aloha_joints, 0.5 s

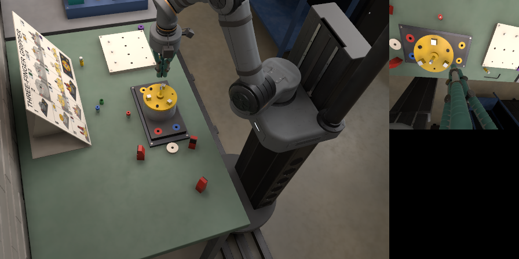R joints -27 87 24 113 -12 49 -125, 369 -225 151, 1 -1 -100, 78 -63 2, 9. Torso joints 808. Base. Camera 679 626 1138, -28 -49 -82, -93 33 12
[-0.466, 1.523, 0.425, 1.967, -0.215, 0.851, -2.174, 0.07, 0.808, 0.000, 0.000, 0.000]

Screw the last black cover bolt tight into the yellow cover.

[-0.600, 1.615, 0.349, 2.170, -0.188, 0.725, -2.694, 0.00, 0.808, 0.000, 0.000, 0.000]
